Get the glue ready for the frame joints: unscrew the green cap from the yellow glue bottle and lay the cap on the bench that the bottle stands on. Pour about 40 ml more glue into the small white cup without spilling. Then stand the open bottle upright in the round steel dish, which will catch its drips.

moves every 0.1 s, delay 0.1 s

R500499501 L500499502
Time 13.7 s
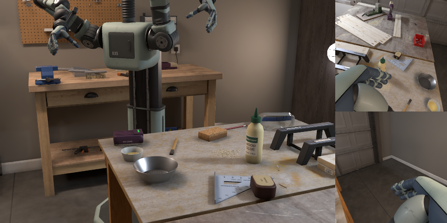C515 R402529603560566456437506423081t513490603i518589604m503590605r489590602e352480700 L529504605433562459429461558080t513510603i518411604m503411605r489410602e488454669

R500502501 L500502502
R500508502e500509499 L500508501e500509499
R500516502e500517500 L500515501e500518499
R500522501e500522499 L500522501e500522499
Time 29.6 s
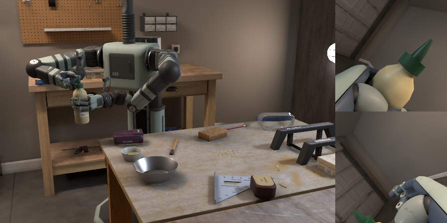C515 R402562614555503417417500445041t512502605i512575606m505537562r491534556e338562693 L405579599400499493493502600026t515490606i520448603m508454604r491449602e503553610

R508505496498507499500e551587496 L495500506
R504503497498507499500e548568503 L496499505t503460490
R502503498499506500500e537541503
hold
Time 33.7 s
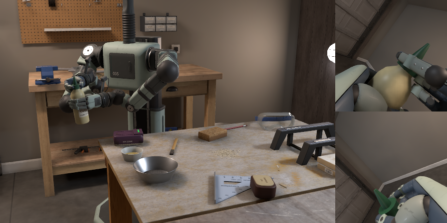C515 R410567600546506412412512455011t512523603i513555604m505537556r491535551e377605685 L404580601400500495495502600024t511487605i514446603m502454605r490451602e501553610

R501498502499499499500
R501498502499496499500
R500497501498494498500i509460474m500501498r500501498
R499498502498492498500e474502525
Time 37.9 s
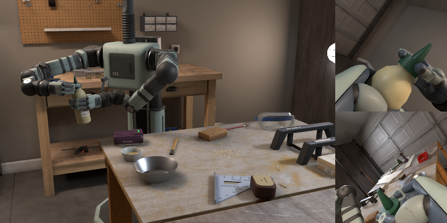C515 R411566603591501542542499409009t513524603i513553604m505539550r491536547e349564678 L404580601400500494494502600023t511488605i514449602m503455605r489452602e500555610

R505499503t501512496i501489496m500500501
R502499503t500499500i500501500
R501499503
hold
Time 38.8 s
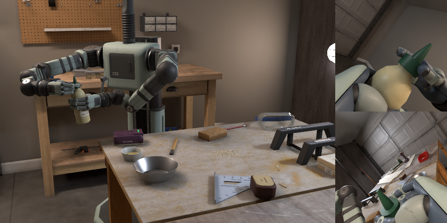C515 R411566603591500542542499409015t513520604i513557605m505539551r491536547e349564678 L403580601400500494494503600023t511487605i514449602m504455605r489452602e500554610

R504500503i500511501m500500512r500499505
Ri500504500m499500511
Ri500499500m499501511r500499504 Lt504461490m500508496
R505500502499502501500 L499499502500500499500
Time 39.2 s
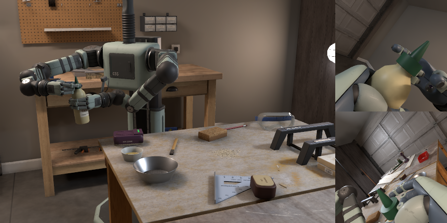C515 R410566603591500542542499409035t513507605i513573606m506536560r491534553e349564678 L404580601400499494494502600022t512487605i514449602m504455605r489452602e500554610

R503500501499505503500 L498499502500498499500
R501500501498511507500m500502505 L497499502500496499500
R500500501498519511500m500502503 L497498502499494499500e491516501
R499499502498526514500 L497498503499492500500e492531504
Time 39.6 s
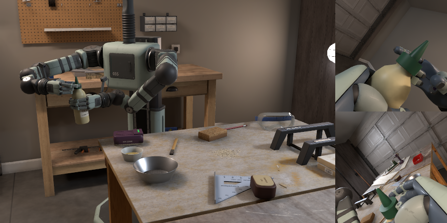C515 R410566603594505534534500406035t513507605i513572605m505536566r491534556e346564682 L404580600400498491491502600022t513487605i514449602m503456604r489452602e499556610

R500498503498529517500e481499529 L497499503499490500500e496547509
R501497504500531519500m501500500 L498499502499489500500e500566519
R503496504503533519500m500500499 L500499500499488500500e500577531
R505496505504534519500m500499498 L502499498499487501500e494574540
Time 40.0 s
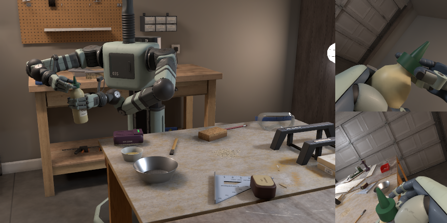C515 R409567602597526500499502400035t513507605i513572605m505538567r491534556e337562694 L402579601402497479479503598022t513487605i514449602m503456604r489452602e497577614

R507497505507535519500m500499498 L503499498498487501500e486564545
R507497504510535518500 L502498498498487501500e479549545
R507496503511534517500 L502499497499487501500e476536542
R508495502510532515500m500500499e555427451 L502499498499488501500e476525537
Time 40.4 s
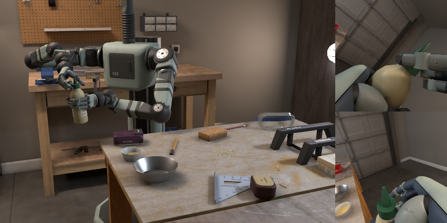C515 R409567603575552460451504413035t513507605i513572605m505537565r491534556e340549688 L403579599408495461461504592022t513487605i514449602m503456604r489452602e491604632

R508496501509530511500m500500498e567414467 L502498499498489501500e478518531
R505496502508529508500e575415484 L502498500498490501500e480513527
R502497502507528506500e578433494 L501498500499491501500e481508524
R502498502505529504500m500500499e578454497 L501498500499491501500e481506522
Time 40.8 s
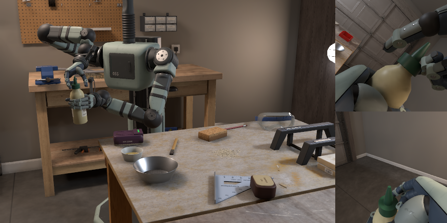C515 R410566602536572441414502449035t513507605i513572605m505537563r491534556e367515674 L404580597417493444444505583022t513487605i514449602m503456604r489452602e482613647

R503499501503529502500e576472498 L500499500499491501500t502461490m501506497r500503500e481504521
R503499501502525501500e560486499 L500499500499492501500e484502517
R502499501501517500500e540496499 L500498500500495501500
R501500502500509500500 L500498501500497500500e494501507
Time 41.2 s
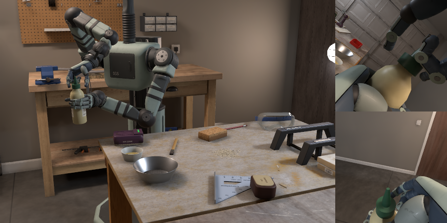C515 R410566602508576436401500488035t513507605i513572605m505537563r491534556e397500674 L405579596425491434433505574022t513487605i514449602m504456604r489452603e474615656

hold
hold
hold
hold
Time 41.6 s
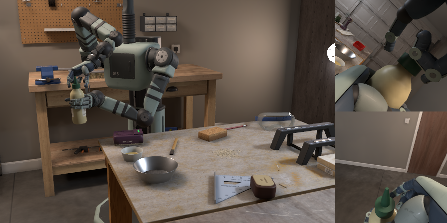C515 R410566602502576435400500496035t513507605i513572605m505537563r491534556e402500674 L405579596427491432431505573022t513487605i514449602m504456604r489452603e473615658

hold
hold
R500500501
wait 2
R498498500e502498502
R496496499t500504500i500496500e502496504
hold
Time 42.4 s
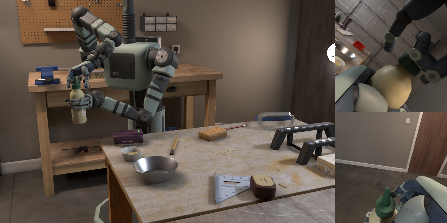C515 R410566602502576435400500496035t513507605i513572605m505537563r491534556e403500675 L405579596427491432431505573022t513487605i514449602m504456604r489452603e473615658

R499498501t500504500i500496500
Rt500504500i500495500 Lt501461490m500507497r501505499
Rt500504500i500495500
Ri500495500
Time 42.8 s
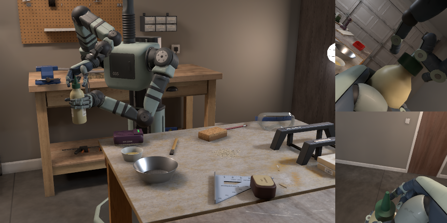C515 R409565602502576435400500496029t513511605i513568605m505537563r491534556e403499675 L405579596427491432431505573022t513487605i514449602m504456604r489452603e473615658

Rt500504500i500495500 Lr500503499
Rt499504500i499495500
Rt499504500i499495500
Rt499504500i500494500
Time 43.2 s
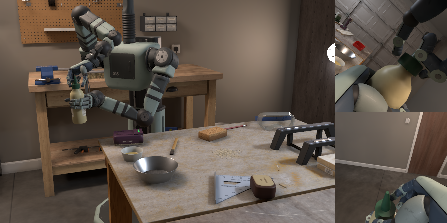C515 R409565602503576435400500496022t513515605i513562606m505537563r491534556e403499675 L405579596427491432431505573022t513487605i514449602m504456604r489451603e473615658

Rt500505500i500499500 Lr501505499
Rt500501499i501496499
Rt501509498i502489497m500500499r500500499
Rt501515496i502481495m500500497r501500497 Lr500503499
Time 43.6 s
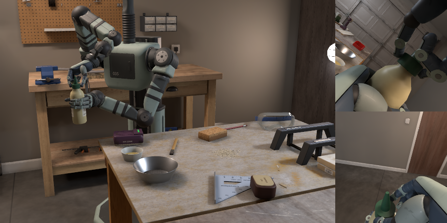C515 R409565602502576435400500496018t513518605i513560606m505537562r491534556e403499675 L405579596427491432432505573022t512487605i514449602m504456604r489451603e473616658

Rt502520495i503478493
R500499501500499500500m500500497 L500499501500501500500
R500497501500496500500t502520495m500500497r500500498e498494506 L499498501500504500500r501504499
R499496502500491500500r500500498e494488513 L498496502500508500500e512504500
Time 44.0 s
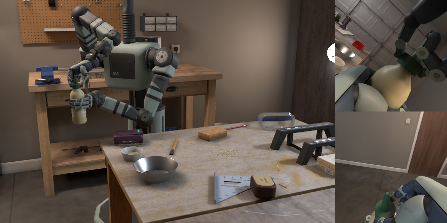C515 R409565602503576436400500495016t513518604i513557605m505537559r492534553e402499676 L405579596426490433432505574022t512487605i514449602m504456604r489451603e473616657

R498493502500483500500m500500497r500500498e481484518 L498493504501514500500e522506498
R497491502499476499500e463486521 L498491505501520500500e535503483
R496489502499470499500m500500498r500500498 L497490506500525500500t501461490r501505498e548495465
R495489501499466499500m500500498r500500498 L496489505501528500500e559486457
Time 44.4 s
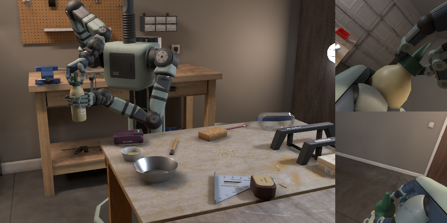C515 R408562602522576439406501467016t513518604i512557605m505537556r492534551e394493683 L404576598412490453452504588022t512487605i514449602m504456604r489451603e483617655

R495489500499464499500e437506528 L497489505501530500500e564475456
R496490500499464500500m500500498r500501498 L499491506501530500500r500506498
R498492500499464500500 L501493506501530500500
R498493499498463499500 L502495506501531500500
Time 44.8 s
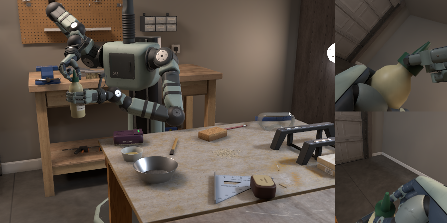C515 R407559602551575458435501424016t513518605i512557605m505537554r492534548e368495694 L402572601401490495494503600022t512487605i514449602m504456604r489452602e508608637

R498496498498464499500 L502498505502531500500
R497497497498464500500m500501499r499501499 L502499504502530500500
R498497497498463500500 L503499504501531501500r501504499
R499497498499463499500 L504499504501531501500
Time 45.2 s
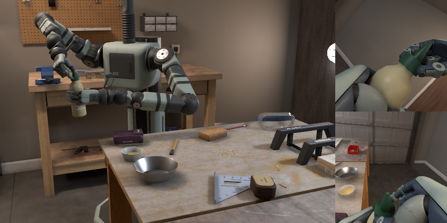C515 R407558602566574489484500401017t514518605i512557605m505538553r492535547e352506697 L402571605408490538538502592022t512487605i514448602m504456604r489453602e523592627

R500497498499464499500 L505499504502531501500
R500497497499463499500 L505499504502531501500
R501498497499463500500 L505499503501531502500
R501497498499464500500 L505499503501531502500
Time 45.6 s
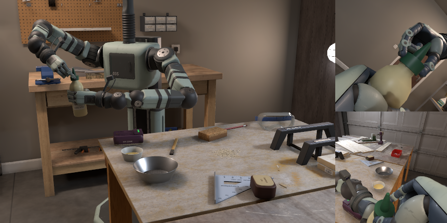C515 R407557601564573523537498407017t514518605i513557605m505538553r491536547e353514687 L404571608434488574575500566022t513487605i514448602m503456604r489453602e521583621

R501497499500468500500 L505499503501527502500
R501498500500474500500 L505498503501522503500
R503500502500481500500 L504496502500516503500
R502499503501487500500 L503496502500511503500
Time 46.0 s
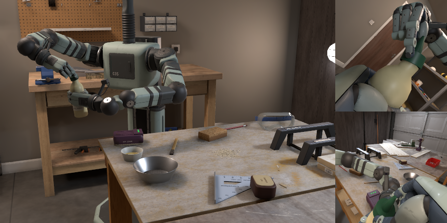C515 R407557600549574546572496431016t515519605i513558605m505538553r491536547e363524671 L407572609466486593594499535022t513487605i513448602m503456604r489453602e509576615

R501497503
R501495503501498500500t498518494r500501500
R501490504 L501496501499500502500
R501487503
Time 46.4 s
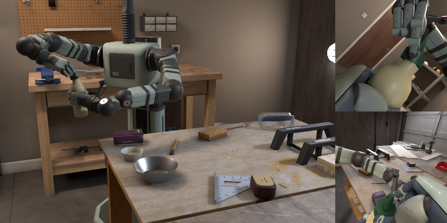C515 R407556601545574550578495437016t513520604i513559605m505538553r491536547e368528667 L408572609472486595596499528022t513487605i513448602m503456604r489453602e505573613

R502486503
R502487502t503520494
R501490502
R501494503
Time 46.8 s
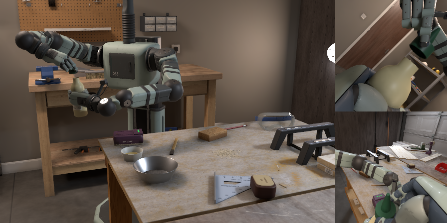C515 R407550600545573551577496437017t511519604i513558605m505538553r491537547e369527667 L408571609472486595596501528022t512487605i514448602m503456604r489452602e505573613

R501497503 L499499502
hold
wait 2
L500498502499500500500
R500499503
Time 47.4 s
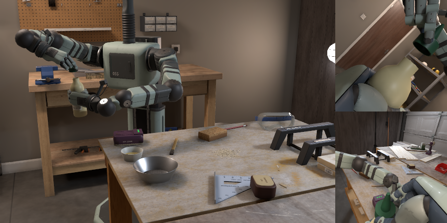C515 R407549601545573551578496437017t512519604i513558605m505538553r491537547e370526666 L407571609472486595596501528022t512487605i514448602m503456604r489452602e505573613

R500499504
hold
hold
L501499501
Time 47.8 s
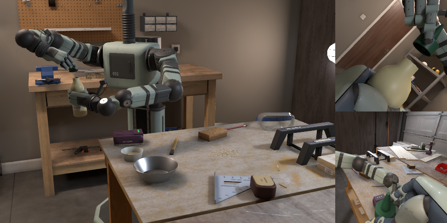C515 R407549601545573551578496437017t512519604i513558605m505538553r491537547e370526667 L407571609472486595596501528022t512487605i514448602m503456604r489452602e505573613

L505499497499497500500
L509500492499493500500
L516500485498488500500
R501500503t503519495 L523501479497483499500
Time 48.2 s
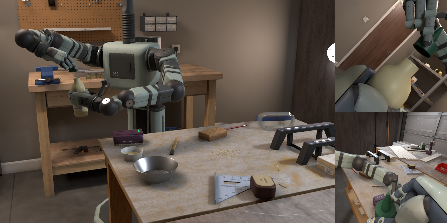C515 R407549601545573551578496437017t512519604i513558605m505538553r491537547e370526667 L409571607468487594594502533022t512487605i514448602m503456604r489452602e508574614

R506502504500503500500 L530500472496478499500
R512505506500506501500 L533500469496474499500e541509516
R521510508500511501500 L534501468496473500500e539507518
R530515510500516501500 L534502468495473499500e537499517
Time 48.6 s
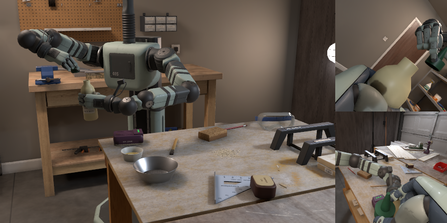C515 R409550601546573550576496435017t513519604i513558605m505538553r491537547e367524669 L418572596444491583583503556022t512487605i514448602m503456604r489452602e525577619

R538519512500521502500 L534500468495473499500e534493516
R543521513500524502500 L533500469496474499500e529489514
R545523514500525502500 L532501468496474500500
R546524514500525502500e503488507 L532501467496473500500
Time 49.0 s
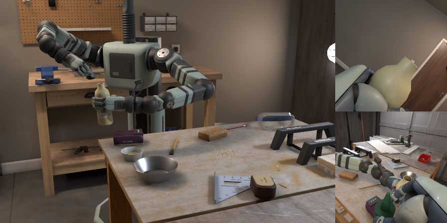C515 R426558605557575534553499415017t514519604i513557605m505538553r491537547e361514679 L434573579414496550550507586022t512487605i514448602m503456604r489452602e540574627

R546523514499525503500e511490499 L532502468496473499500
R546524513499524503500e522489492 L531501469496474499500
R545524511499522502500 L530501469496474499500e508496506
R545526508500520501500 L531501469495473499500e504498503
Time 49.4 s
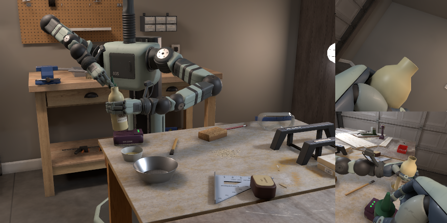C515 R446569610563577512519500402017t514519604i513557605m505538553r491537547e366508680 L448574564401498513512512599022t512487605i514448602m503456604r489452602e548572633

R543527503500515501500 L530501469495473499500e500503501
R541530499499509501500 L528503470496474499500
R540532495499505500500 L526504472496477497500
R539533492 L523507477495480495500
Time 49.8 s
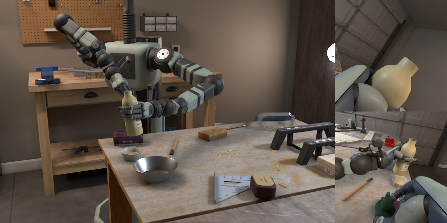C515 R465581611562578498497500400017t514519604i513557605m505538553r491537547e385508670 L462576548404499473473518595022t512487605i514448602m503456604r489452602e549572634

R537533491 L518511483493486492500
R535533491e532536479 L513515489493491489500t505456480i502532488m502521491r501508497
R532532492e521545480 L510515494493496487500
R528531494e515551482 L507515498494499485500
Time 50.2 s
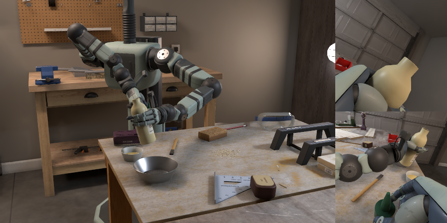C515 R480594608562578497495500400017t514519604i513557605m505538553r491537547e401520661 L470580539412504453456528585022t512486605i514448602m503456604r489452602e547575633

R524530495e513549487 L506512499493500484500i499531485
R520527496e512546491 L506507499493500484500
R517524497e507547495 L506503499494500486500
R512520497e503545496 L505500499495500488500
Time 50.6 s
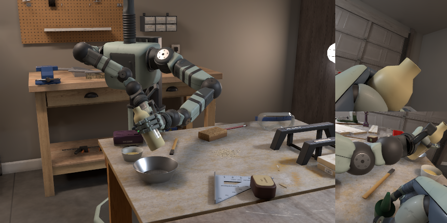C515 R493610604562578497495500400017t514519604i513557605m505538553r491537547e406541655 L474588537416520450464548580019t513488603i517452604m504461604r490457601e547575633

R508515499e502538500 L503500500497500491500
R504509500e501525501 L501499501498501494500
R501506501t500520495e500515501
R500503501e501510501 L500498502t505453480i498533484r501503499
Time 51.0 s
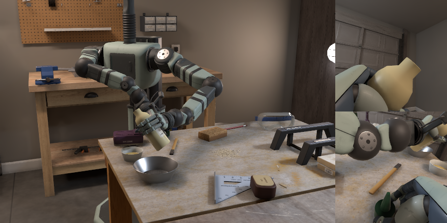C515 R497617603562578497495500400017t514519604i513557605m505538553r491537547e407556655 L476589536419529449471556577019t513488603i517452605m504461604r490457600e548574633

R500500501
Li497535483
hold
Li497540480
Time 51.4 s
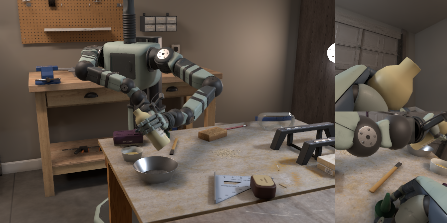C515 R497618603562578497495500400017t512518604i513557605m505538553r491537547e407559655 L476589536419529449471557577020t514487603i517447607m503461605r490458601e548573633

hold
hold
R499499501
R499498500 L499497502
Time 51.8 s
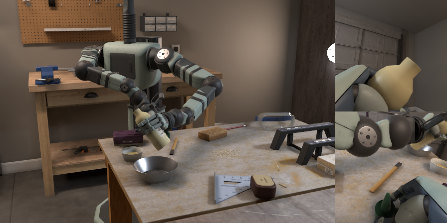C515 R497618603562578497495500400017t512518604i513557605m505538553r491537547e407559655 L476589536419529449471557577021t514487603i518445607m503461605r490458601e548573633

hold
Rt503520494
R499499502 L499498501
hold
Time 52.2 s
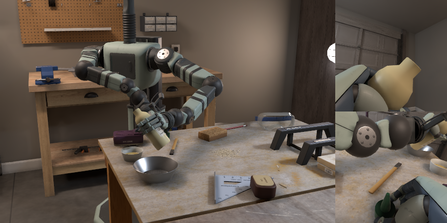C515 R497618603562578497495500400017t512518604i513557605m505538553r491537547e407559655 L476589537419529449471557577021t514487603i518445607m503461605r490458601e548573633

L500499501499500498500
R499500502 L501499500498500496500
R499501502 L503499498497500492500
L504501496495500488500
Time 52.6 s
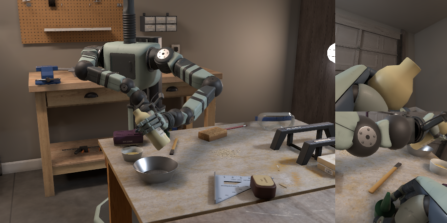C515 R497618603562578497495500400017t514519604i513557605m505538553r491537547e406559655 L476589536420530448473558577021t514487603i518446607m503461605r490458601e548573633

R500500501 L505503495493501485500
L505506495492501483500
L505507496492500482500
L503508498493500483500
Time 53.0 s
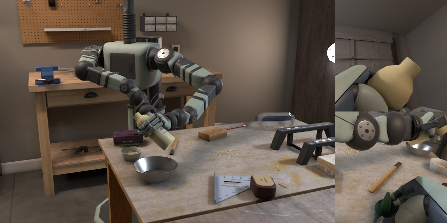C515 R497618603562578497495500400017t514519604i513557605m505538553r491537547e407559655 L478591533427541446486569571021t514487603i518446607m503461605r490458601e548572632

L503507500495500487500
L502505501497500491500
L501502501498500495500
hold
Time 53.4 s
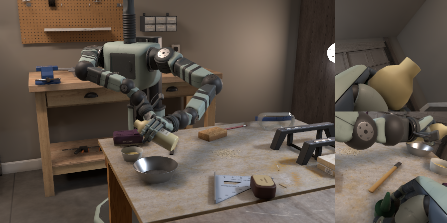C515 R497618603562578497495500400017t514519604i513557605m505538553r491537547e407559655 L480595532436550442500576565021t514487603i518446607m503461605r490458601e547571632

hold
hold
hold
hold
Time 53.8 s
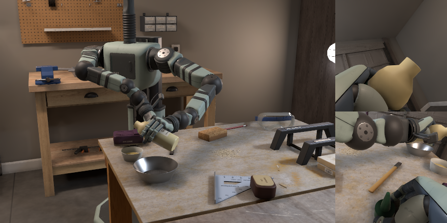C515 R497618603562578497495500400017t514519604i513557605m505538553r491537547e407559655 L480595532436550442501577564021t514487603i518446607m503461605r490458601e547571632

hold
hold
hold
hold
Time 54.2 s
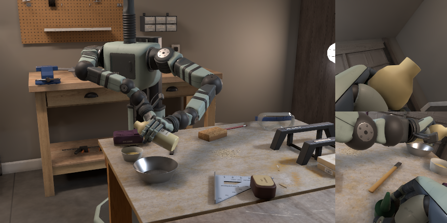C515 R497618603562578497495500400017t514519604i513557605m505538553r491537547e407559655 L480595532436550442501577564021t514487603i518446607m503461605r490458601e547571632

hold
Rt500512497i502488497
Rt500502500i500498500
Rt500499500i500501500
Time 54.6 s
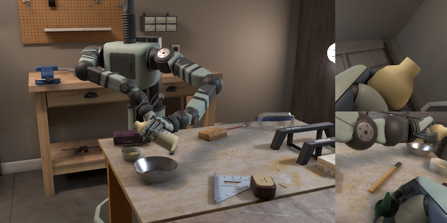C515 R497618603562578497495500400017t514518604i513558605m505538553r491537547e407559655 L480595532436550442501576564021t514487603i518446607m503461605r490458601e547571632

hold
Rt500500499i500501500
Rt500499500i500501500
Rt500496500i500504500
